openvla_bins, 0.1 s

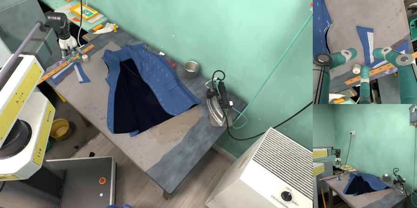R -484 -274 1190, 0 57 82, -99 -13 9, 34, tips 0 -25 147, 21 12 146, -22 12 147. Camera 1840, 1 -56 -83

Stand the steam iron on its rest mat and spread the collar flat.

128 132 134 128 128 128 61 128 128 128 128 128 128 128 128 128
